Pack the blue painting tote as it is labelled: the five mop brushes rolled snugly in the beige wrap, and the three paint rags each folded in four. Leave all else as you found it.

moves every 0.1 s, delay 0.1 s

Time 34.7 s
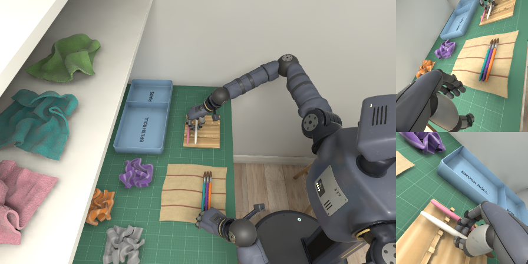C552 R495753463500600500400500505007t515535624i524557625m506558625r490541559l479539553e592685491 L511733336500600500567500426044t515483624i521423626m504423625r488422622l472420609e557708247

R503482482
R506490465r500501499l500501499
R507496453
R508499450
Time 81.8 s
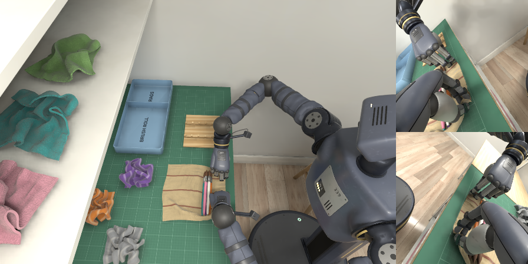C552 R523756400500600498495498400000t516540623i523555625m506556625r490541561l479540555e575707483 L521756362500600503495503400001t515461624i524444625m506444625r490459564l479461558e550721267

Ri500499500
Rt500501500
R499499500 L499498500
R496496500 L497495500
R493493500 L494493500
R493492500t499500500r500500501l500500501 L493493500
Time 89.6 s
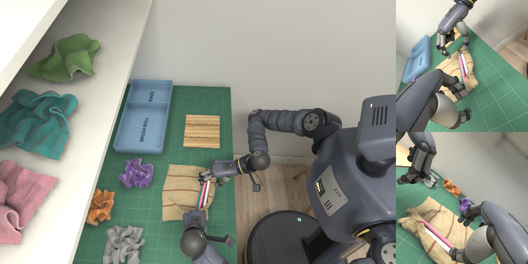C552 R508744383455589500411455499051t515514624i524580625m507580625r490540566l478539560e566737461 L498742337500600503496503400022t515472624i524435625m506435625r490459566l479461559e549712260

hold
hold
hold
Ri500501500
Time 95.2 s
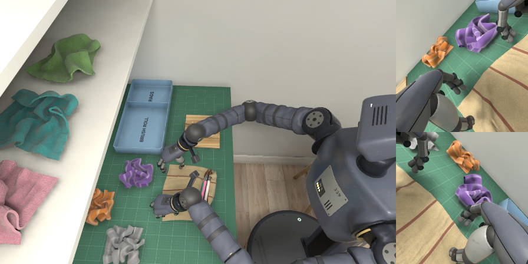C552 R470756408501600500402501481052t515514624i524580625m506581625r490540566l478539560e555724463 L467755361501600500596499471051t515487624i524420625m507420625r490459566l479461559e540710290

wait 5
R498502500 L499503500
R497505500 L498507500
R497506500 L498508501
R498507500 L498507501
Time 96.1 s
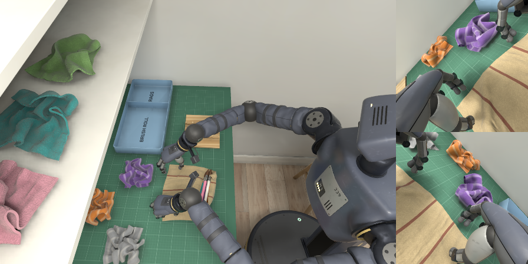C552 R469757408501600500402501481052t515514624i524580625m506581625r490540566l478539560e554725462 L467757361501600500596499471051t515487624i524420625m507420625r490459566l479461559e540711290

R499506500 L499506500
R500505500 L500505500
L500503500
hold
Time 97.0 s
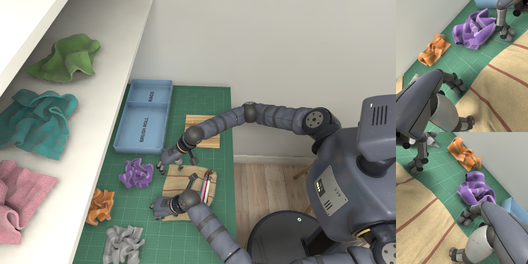C552 R469760408501600500402501481052t515514624i524580625m506581625r490540566l478539560e555726462 L466760361501600500596499471051t515486624i524420625m507420625r490459566l479461559e540712291

Rt500504500i500497500m500497500r500500499l501500499 L502499499t500496500i500503500m500502500r500500499l500500499
R502500501i500497500m500497500r500500502l500500501 L502499499t500498500i500503500m500503500r500500501l500500501
R502500501i500498500m500498500r500500501 L502500500i500501500m500501500
R503500500t500504500i500498500m500498500r500500499l500501499 L503500500t500497500i500502500m500502500r500500499l500500499
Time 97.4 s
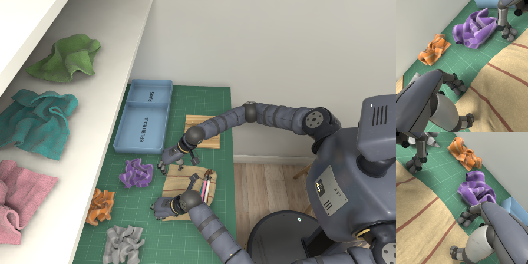C552 R469760409501600500402501481045t515518624i524577626m506578625r490540565l479539559e555726462 L467760361501600500596499471044t515482624i524423625m506423625r490460565l479461559e540713290

R503500500t500504500i500495500m500495500r500500501l500500501 Lt500496500i500505500m500505500r500500501l501500500
Rr500500501 L502500499
R502499500t500504500i500495500m500495500l500500501 L502500499t500497500i500505500m500505500l500500501
R502500500t500501500i500499500m500499500 L502500499t500501500i500501500m499500500
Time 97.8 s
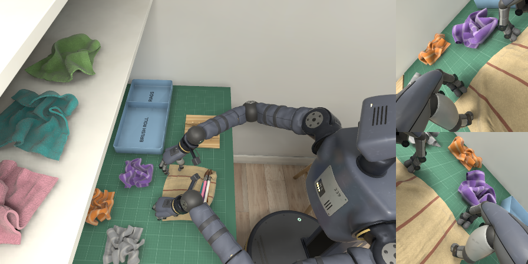C552 R470760409501600500402501481036t515522624i524573626m506573625r490540566l479539560e556726463 L468760361501600500596499471036t515479624i524427625m506427625r490460566l479461559e541713289

R503500500t500504499i500498499m500498499r500500498l500500498 L503500499t500497500i500502500m500501500r500500498l500500499
Rt500499500i500499500m500499500r500500499l501500500 Lt500499500i500503500m500503500r499500500l500501500
R502500501t500503500i500497500m500498500r500500498l500500499 L502500499t500496500i500504500m500504500
Rt500502500m500498500r500501498l500500498 Lt500499500i500501500m500501500r500500501
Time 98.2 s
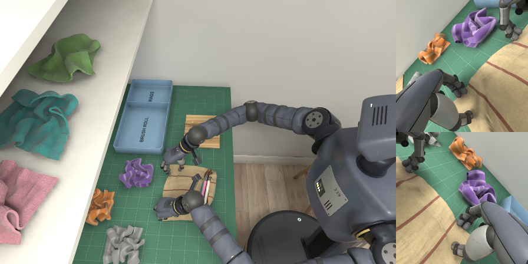C552 R471760409501600500402501481031t515525624i524571625m506571625r490540565l479539559e557726464 L469760360501600500596499471032t515477624i524429625m506429625r490460565l479461559e541713288

Rt500502500i500497500m500497500r500500501l500500501 Lt500496500i500502500m500501500r500500498l500499498
Rt500502500m500498500r500500501l500500501 Lt499500500i500501500r501500500l501499500
Rt500503500i500498500m500498500r500500499l500500499 Lt500497500i500503500m500502500r500500499l501499499
Rt500501500r500500501l501500500 Lt500501500i500501500m500499500r500500501l500500501
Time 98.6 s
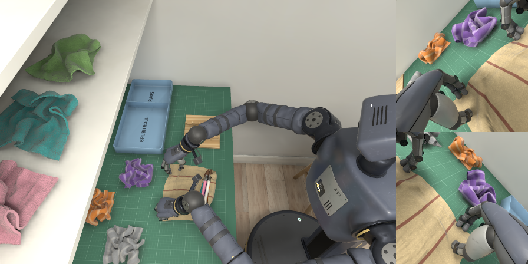C552 R472760409501600500402501481026t515527624i524568625m506568625r490540565l479539559e557726464 L469760360501600500596499471027t515474624i524432625m506432625r490460565l479461559e541713288

Rt500503499i500497499m500498499r500500499l501500499 Lt500496499i500502499m500502499r500500499l500500499
R501500500t500501500i500498500m500499500r500500502l500500501 L501500500t500498500i500501500m500502500r500500501l500500501
R502500500t500503500i500498500m500499500r500500499l500500499 L502500500t500497500i500502500m500502500r500500499l501500500
R503499500t500499500i500501500m500501500r500500501l500500501 L502500499i500502501m500502501r500500501l500500501
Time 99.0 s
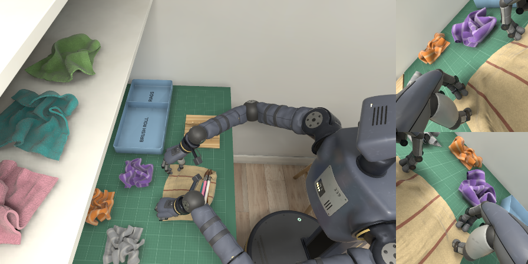C552 R472760409501600500402501481022t516529624i524566625m506566625r490540565l479539559e557726464 L470760360501600500596499471023t515472624i524434625m506433625r490460565l479461559e541713288

Rt500502500i499498500m500498500r500500499l500500499 L502500499t500498500i500501500m500501500
R502500500t499502500i500496500m500497500r500500501l500500501 L502500500t500497499i500502499m500502499r500500498l500500498
R502500501t500502500i500499500m500499500 L502500500t500497501i500505500m500505500r500500501l500501500
R502500501t500503500i500498500m500499500r500500499l500500499 L502500499i500504500l500500501
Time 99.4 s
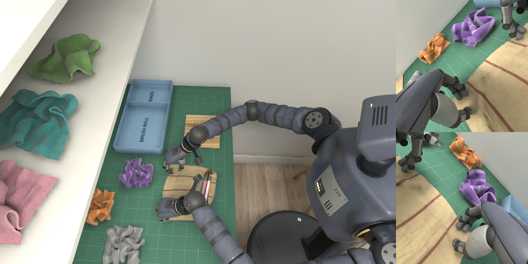C552 R473760409501600500402501481018t515531624i524564625m506564625r490540565l479539559e557726464 L470760360501600500596499471018t515469624i524436625m506435625r490460565l479461558e541714287

R502500500t500499500r500500501l500500501 L502499499t500498501r500500501
Rt500502500i500497500m500498500r500500499l500500499 Lt500496499i499503499m500502499l501500500
Ri500497500m500497500r500500501l500500501 Lt500495498i499503499m500502499r500500497l501500498
Ri500499500m500499500 Lt499500500i500500501m500501500r499500500l501500500
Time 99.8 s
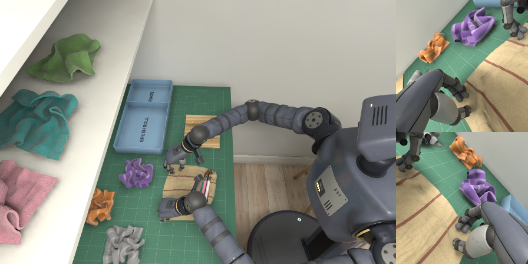C552 R473760409501600500402501481016t515532624i524562625m506564625r491540565l478539559e558726465 L471760360501600500596499471011t516466624i523440625m506440625r490460566l479461560e541714287

Rt500503500i500498500m500499500r499500498l501500499 Li500499501m500500501r500500501
Rt500499500i500499500r500500501l501500501 L501500500m500499501l500500501
R501500500t500502500i500498500m500498500r500500499l501500499 Lt500496499i500503499m500502499r500500499l500500499
R502500500i500497500m500497500r500500502l500500501 L502500499t500499500i500502500m500501500r500499500l499500500
Rm500496500 L502500499t501495499i500503499m500502499r500500499l500500499
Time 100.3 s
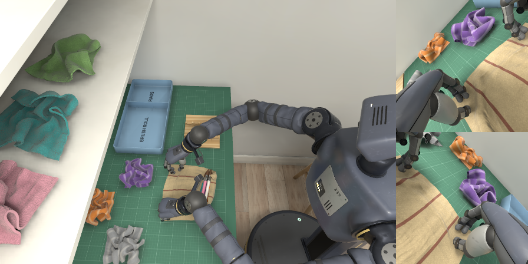C552 R473760409501600500402501481012t515534624i524560625m506562625r490540565l479539559e558726465 L471760360501600500596499471011t515466624i523440626m506440625r490460566l479461559e541714287

R502499500m501500500r500500501 L502500499t500498500i500502500m500503500r500500501l500500501
R502500500t500503499i500498499m500499499r500500498l500500498 Lt500497499i500502499m500501499r500500499l501500500
R502500501t499499500i500499500m500501500r500500499l501500500 L501500499m500501500r500500498l501500498
Rt500502500i500498500m500498500r500500499l500500499 Lt500501500r499500500l501500500
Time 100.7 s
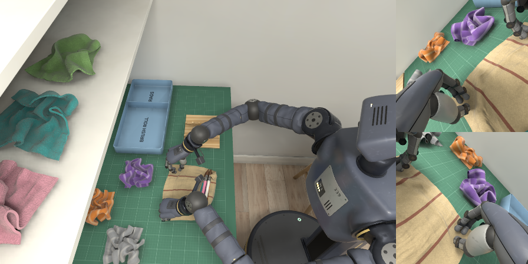C552 R474760409501600500402501481007t516536624i524557625m506560625r490540566l479539559e558725465 L472760359501600500596499471004t515462624i523444625m506443625r490460566l479461559e541714286

Rt500501500i500499500r500501498l500501498 Lt500499500i500501500m500501500r500500499l500500499
Rr500500497l500500498 Lr500499498l500500499
Rt500501501m500498501r500500502l500500502 Lr500500497l500500498
Rt500501500i500499500m500499500r500500502l500499502 Lt500499500r500500497l500500498
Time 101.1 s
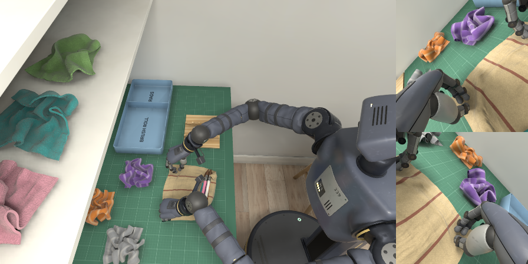C552 R474760410501600500402501481004t515537624i524556625m506558625r490541563l479540557e559725466 L472760359501600500596499471002t515461623i523445625m506443624r490460564l479461558e542714286

Rt500502500i500498500r500501500l501500500 Lt500501500i500499500m500499500r500500503l500500502
Ri499500500m500499499r500500501l500500501 Lt500499500i500500501m500501500r500500502l500500501
Rt499499500i500501500m500499500 Li500500501r500499500l500499500
Li500501500m500501500l501499498
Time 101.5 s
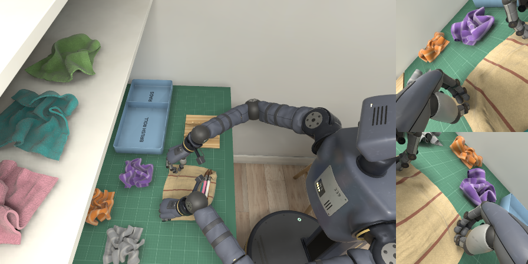C552 R474760410501600500402501481001t516539624i523554625m506557625r490541564l479539558e559725466 L472760359501600500596499471002t515461623i523444625m506443624r490460564l478461558e542714286

R500499499t500496501i501504501m500502501 Lr500500498
R499497499i500503500 L500497500t500501500i500500499m500499500l501500500
R499495500t500495500i500505500m500505500 L499494501t500505501i500496500m500496501r500500502l500500501
R498494500t500496500m500504500 L498493501t500508501i500493501m500495501r500500502l500501503
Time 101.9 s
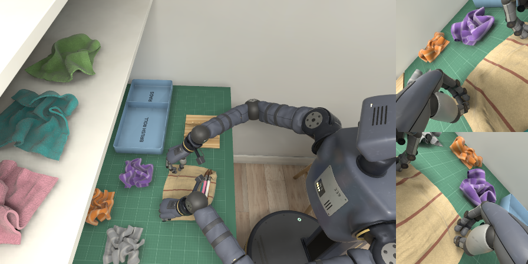C552 R474759409501600500402501481006t515536624i524558625m506557625r490540566l478539560e558725465 L472759359501600500596499471000t515460623i523445625m506444624r490459562l479460556e541714286

R497494500i500503500 L497495500m500495501r500500502
R496496499501500497500t500496500i500504500m500504500 L496496500499499497500t500507500i500494500m500495500r500500502
R496497499502500494500t500496500i500504500m500504500 L496497500498499494500t500504500e495489511
R495498500502501493500t500495500i500505500m500505500 L495498501498499493500t500506500i500495500m500495500
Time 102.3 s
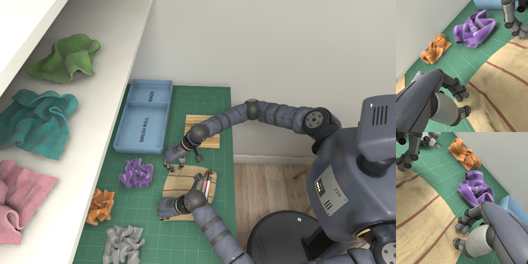C552 R473757409503600500402503481014t515532624i524562625m506562625r490540566l478539560e557725464 L471757360503600500596497472014t515468624i523439626m506438625r490459565l479461559e541712287

R495498500501501493500t500496500 L495498501498500494500t500504500
R495498500501501493500t500495500i500505500m500505500 L495498501498500494500t500506500i500494500m500494500
R495498500501501493500 L495498500498499493500t500503500i500497500m500497500e496487515
R495498500502501493500t500495500i500505500m500505500 L495498501498499493500t500505500i500494500m500494500e496485516
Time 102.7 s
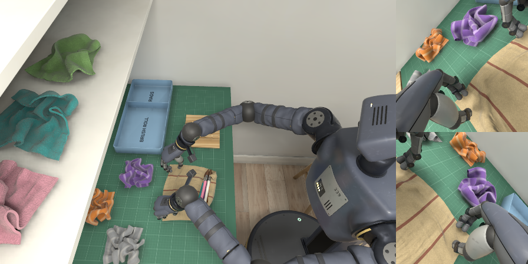C552 R471756409514599502403514482025t515527624i524567625m506567625r490540566l478539560e551723460 L469756360513599497595487472025t515473624i523433625m506433625r490459566l479461559e539708293

R495498500502501493500 L495498500498499493500i500496500m500496500e497486517
R495498499501501493500t500494500i500505500m500505500 L495499500498499493500t500506500i500494500m500494500e498488520
R495498499501500494500t500496500 L495498500498499494500t500504500i500497500m500497500e498488521
R496500500501500494500t500495500i500505500m500505500 L496500501498499495500t500505500i500496500m500496500e499490521
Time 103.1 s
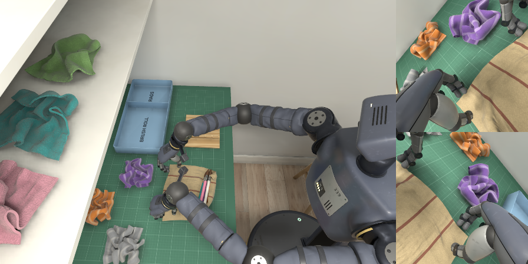C552 R470755409524597504404525484035t515522624i524572625m506572625r490540566l478539560e546721455 L467755360524597494594476474036t515478624i523427625m506427625r490459566l479461559e537702301

R497501500501501495500 L497501501499500496500e500492517
R498503500i500502500 L498503500499500497500e501495513
R499505500 L499504499e500498507
R500506500 L500505500e501500501
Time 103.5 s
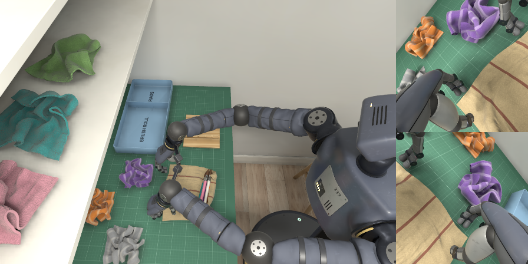C552 R468756409531595505406531485045t515517624i524577625m506577625r490540566l478539560e543720452 L466756360530595492592469476044t515483624i523424625m506423625r490459566l479461559e538699309

R500505500 L500505500
L499503500
hold
R500500500
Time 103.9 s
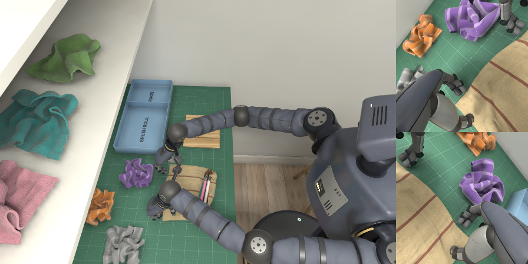C552 R468758409531595505406531485045t515517624i524577625m506577625r490540566l478539560e543721452 L466758360530595492592469476044t515483624i523424625m506423625r490459566l479461559e538699310

hold
Li501499500
R500501500 L500501499
hold
L500502500
hold
Ri500501501
Li500498501
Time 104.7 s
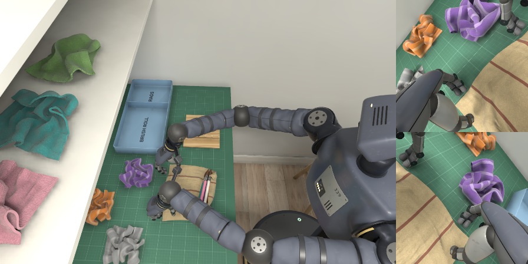C552 R468758409530595505406531485045t515517624i524576625m506577625r490540566l478539560e543721452 L466758360530595492592469476044t515483624i524424625m506423625r490459566l479461559e538699310

R501501500 L501501500
R503502500 L503501500i500497501
R505502499 L506502499
R507502499i501500500 L508502499i500498500
R508503499 L509503500
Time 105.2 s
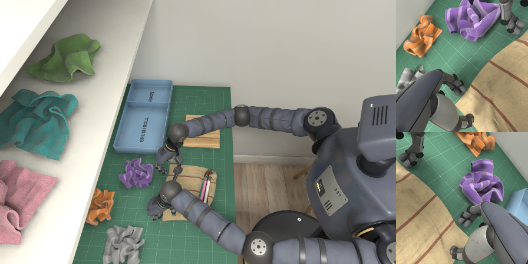C552 R469757409530595504406530485046t515517624i523578626m506577625r490540566l478539560e544721453 L466758360529595492592470476045t515483624i524422626m506423625r490459566l479461559e537699307

R508503500 L509503500500500499500
R508503500i501498499 L509503500i500504499
R509503500i500497499 L508503499i500504499
R509502500e503498505 L508503499i500505500
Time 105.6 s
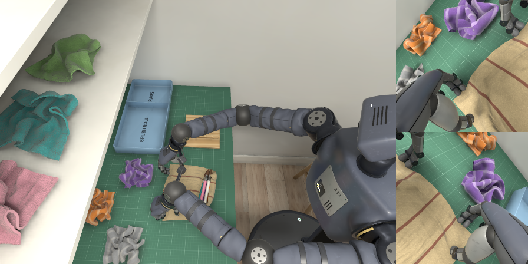C552 R472758409529595504406530485046t515517624i524579626m506577625r490540566l478539560e545722454 L469758360529595492592470476046t515483624i523420626m506423625r490459566l479461559e537700303

R508502500 L508502500
R507502500 L508502500
R508501500 L508502500
R508501500i500500501 L508502500i501502500
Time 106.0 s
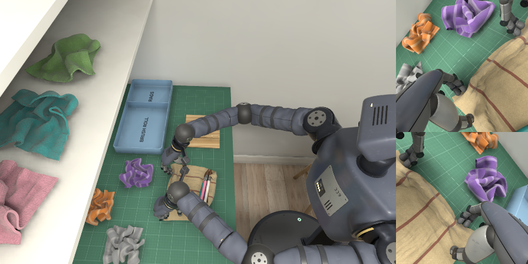C552 R475758409530595505406530485045t515517624i524576625m506578625r490540566l478539560e547721456 L472758360529595492592470476045t515483624i523423626m506423625r490459566l479461559e537700300

R507502500m500499500 L508502499
R507502500 L508502499
hold
Ri500499499 L503502500
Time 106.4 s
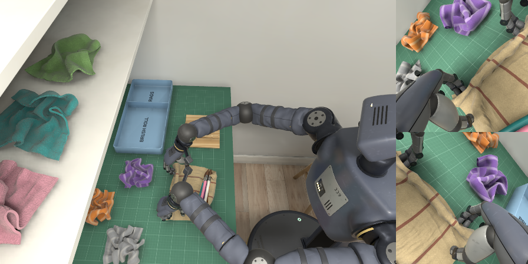C552 R477758409530595504406530485046t515517624i524578626m506577625r490540566l478539560e548722458 L475758359529595492592470476044t515483624i524424626m506423625r490459566l479461559e537701297

Ri500498499
hold
Ri499497500 Li499500499
hold
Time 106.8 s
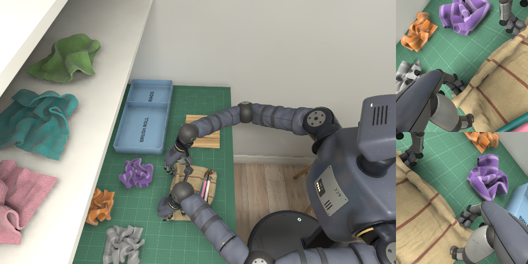C552 R478758409530595504406530485045t515517624i524578625m506577625r490540566l478539560e549722458 L475758359529595492592470476044t515483624i524424626m506423625r490459566l479461559e537701296

R502502500500500500500t500501500i500499500 L501502500500500501500t500499500i499502500
R502503500500500504500t501505500i500498500m500498500r500500498l501500498 L502502500501500504500t500496500i500503500m500502500r500500499l500500499
R503503500499500507500r500500497l501500497 L503503500502500507500t500499500i500500501m500501500r500501500l500500501
R503503500499499508500 L503503500502500508500t500498500i501500500m500501500l501500500
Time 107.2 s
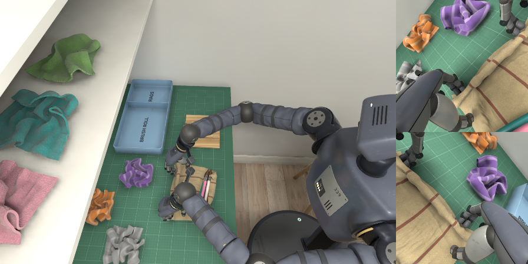C552 R478758409526597504405526485042t515519624i524577625m506576625r490540565l479539559e550722459 L476758360525597493593474476041t515481624i523426625m506424625r490459565l479461559e537702295

R503503501499499509500t500503500i500498500m500498500r500500497l500500498 L503503500503500509500t500496500i500501500m500502500r500500499l500500499
R502503501498500509500i500497500m500498500l500501498 L503503500503500509500r500500497l500500497
R502503500498500509500t500502500m500498500r500501498 L503503500502500508500m500502500
R503503500499500509500t500502499i500497500m500498500 L502503500502500508500t500498500i500502500m500502500r500500497l501500498
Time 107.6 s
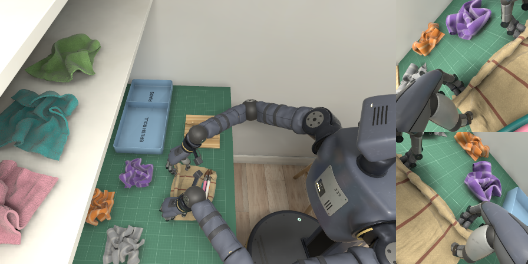C552 R478759409512599502402513484037t515523624i524575625m506574625r490540562l479540556e555724464 L476759360511599497596488475037t515478624i524427625m506425625r490460564l479461558e538704288

R502503500499500507500t500502499i500498500m500498500 L502503500502500507500t500498500i500502500m500503500r500499498l501499498e502501489
R500502500499500504500t500502500i500498500 L501502500i500502500
R499501500t500501500m500498500 L499501501501500501500t500498500i500502500m500503500l500499499
R498501499t500501500 L498501501t500498500i500502500
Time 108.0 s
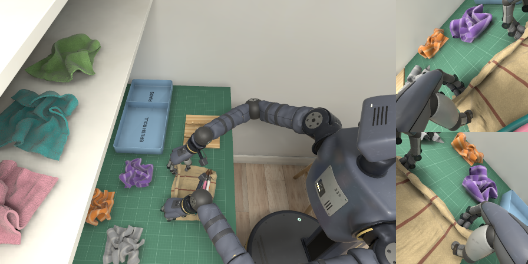C552 R478760409503600500401503484032t516525624i524572625m506572625r491541561l479540555e559725466 L476760360503600499597497475033t515476624i524429625m506427625r490459561l479460555e539704284

R498500499t500502500i500499500m500498500 L498501500t500498499i500502500m500502500
R498500500t499502501i500496501m500496501r499499505l500499504 L498500501t500498499i500502500m500502500
R497500500t499509501i500489501m500490501 L497500501t500498499
Ri500489500m500489500 Lt500499500
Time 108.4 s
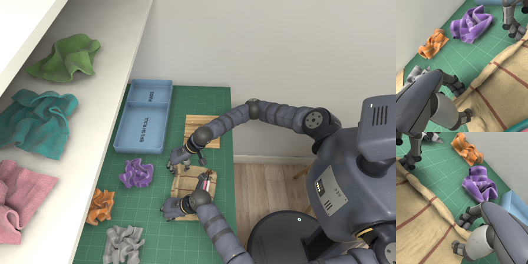C552 R478760408503600500401503484028t515527624i524570626m506569625r490540563l479539557e559725466 L475760360503600500597497475027t515474623i524432625m506430624r490459561l479460555e539705284

R498501500t500505500i500493499m500495500 L498500500t500499500m500501500
R498501499t500505500i500493500m500494500 L498500500
Rt500504500i500495500m500495500 L498500501t500499500i500501500r499500499
R499500500
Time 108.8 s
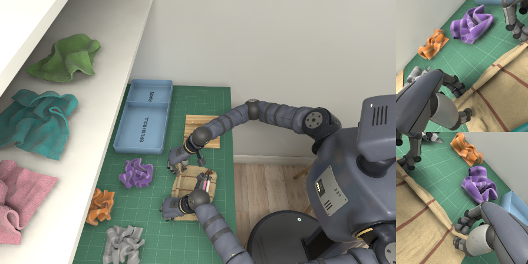C552 R477760408503600500401504484010t515534625i524559626m506559625r490540566l479539559e558725465 L474760360503600500597497475025t515473623i524432625m506432624r490459561l479460555e539705285

Rt501506499i500497499m500497499r500500499 L499500500
Rt500506498i500497499m500498499r500500497l500500498 Lt500499500
L500500500m500501500
Rt500501500l501500497
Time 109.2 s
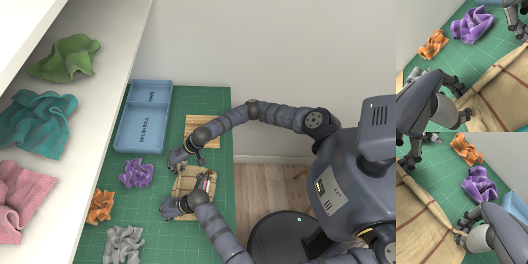C552 R476760408504600500401504484000t515541624i524555625m506556625r490540564l478539558e558725465 L474760360503600500597497475024t516472623i523433625m506432624r490459560l479460555e539705285

Rr500501498l501501498 Lt499498501i500504500m501502501r500501506l500501504
Rt500501500m500499500 Lm501503501
hold
Rt500501500 Lt500496500i500504500m500504500
Lt500496500i500504500m500505500
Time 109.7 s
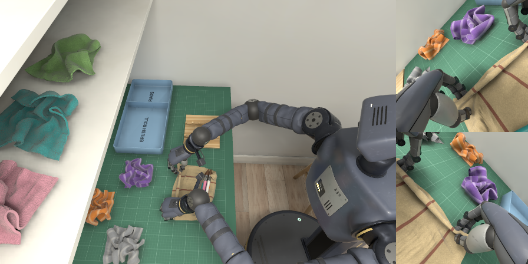C552 R476760408504600500401504484000t515541624i524555625m506555625r490541562l479540556e558725465 L474760360503600500597497475019t515470624i524437625m507435625r490460566l478461559e539704285

Rt500499500r500500501l500500501 Lt500496500i500504500
Rt500500499 Lt500496500i500504500m500505500
Rl500499501 Lt500496500i500504500m500505500
Rr500500501 Lm500505500
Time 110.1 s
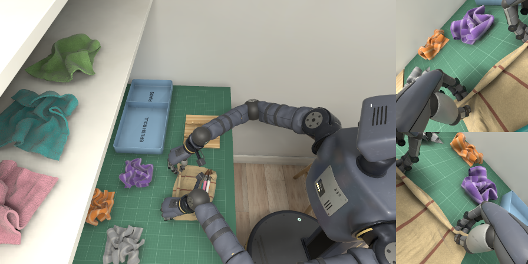C552 R476760408504600500401504484000t515540624i524555625m506555625r490541563l479540557e558725465 L474760360503600500597497475011t515466624i524441625m507439625r490460566l478461559e539704285

Rt500501500l500499501 Lt500497499m499502499r500499499
Rt500502500i500498500m500499500 Lt500496499i500502499m499502499r500500497l501500498
Rt500503500l501500500 Lt500496499
Rt500502500r500500499l501501499 Lm500501500r500500497l501500497
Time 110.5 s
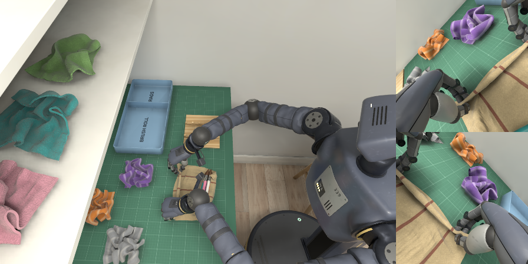C552 R476760408504600500401504484000t515540624i524555625m506555625r490540564l478539558e558725465 L474760360503600500597497475003t515461624i524444625m506443625r490460565l478461559e539705285

Rt500501500 Lr500499498
Lr500499498l500499498
Ri499499500 Lr500499498
Rr500500501l500500501
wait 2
Rr500500501
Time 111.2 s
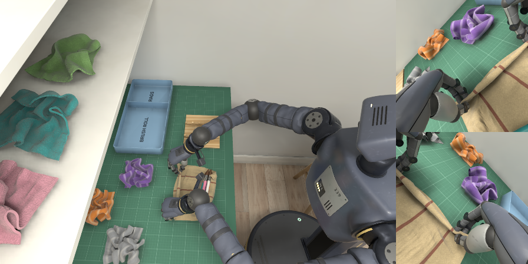C552 R476760408504600500401504484000t515540624i524554626m506554625r490540564l479540558e558725465 L474760360503600500597497475000t515459623i524444624m506444625r490459561l479460555e539705285

Rl500499501
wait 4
R503495500 L503495500
R507490500 L507489501
R508486501 L509486501
R509487501 L510487501
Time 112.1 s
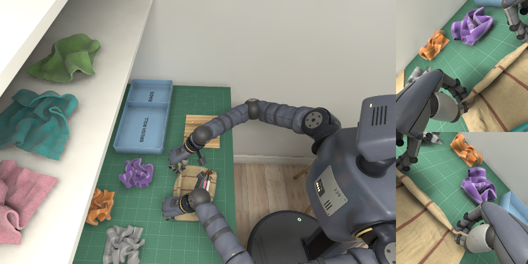C552 R478758408504600500401504484000t515540624i524554626m506554625r490540564l478539558e558725466 L475758360503600500597497475000t515459623i524445624m506444625r490459561l479460555e539704284

R510489500500500499500 L510489500499500499500
R511491500 L510491500
R512491500500500498500 L512492500500500498500
R514493499 L514493499
